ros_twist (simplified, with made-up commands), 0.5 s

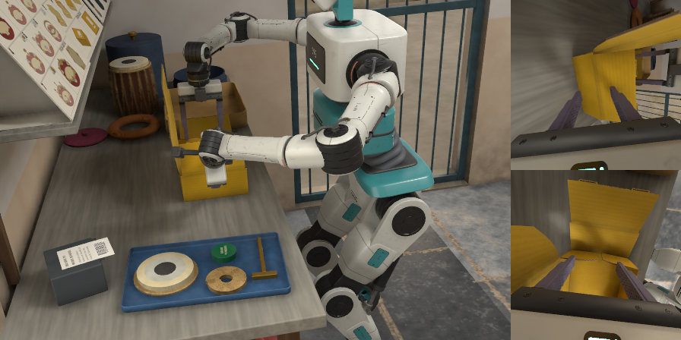R 464 -156 92, 2 0 -100, -100 0 -2, 95. L 456 123 101, 0 -77 -64, 0 -64 77, 65. Base. Camera 503 1495 803, -10 -88 -46, -99 15 -6

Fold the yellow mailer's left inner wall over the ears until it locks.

right_twist: {linear: {x: 0.000, y: 0.000, z: 0.000}, angular: {x: 0.00, y: 0.00, z: 0.00}}
right_gripper: {position: 0.096}
left_twist: {linear: {x: -0.003, y: -0.101, z: -0.028}, angular: {x: 0.83, y: 0.01, z: -0.01}}
left_gripper: {position: 0.066}
cmd_vel: {linear: {x: 0.000, y: 0.000}, angular: {z: 0.000}}
